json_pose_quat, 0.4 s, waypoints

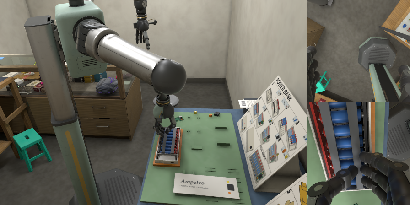R 308 -278 61, 0 1 -100, -88 48 0, 2, tips 0 -10 144, 23 10 146, 0 10 146, -23 10 146. L 415 298 302, 0 0 -100, 0 -100 0, 126, tips 0 76 145, 23 -74 147, 0 -74 147, -23 -74 147. Base. Camera 0 -1123 735, 26 83 -50, 94 -34 -7
{"right": {"position": [0.308, -0.278, 0.061], "rotation": [0.002, -0.512, 0.859, 0.004], "gripper": 0.002, "thumb": [0.000, -0.010, 0.144], "index": [0.023, 0.010, 0.146], "middle": [0.000, 0.010, 0.146], "ring": [-0.023, 0.010, 0.146]}, "left": {"position": [0.415, 0.298, 0.302], "rotation": [0.000, 1.000, 0.000, -0.001], "gripper": 0.126, "thumb": [0.000, 0.076, 0.145], "index": [0.023, -0.074, 0.147], "middle": [0.000, -0.074, 0.147], "ring": [-0.023, -0.074, 0.147]}, "base": [0.000, 0.000, 0.000]}

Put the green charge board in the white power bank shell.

{"right": {"position": [0.308, -0.277, 0.068], "rotation": [-0.001, -0.515, 0.857, 0.002], "gripper": 0.012, "thumb": [0.000, -0.016, 0.146], "index": [0.023, 0.014, 0.147], "middle": [0.000, 0.014, 0.147], "ring": [-0.023, 0.014, 0.147]}}
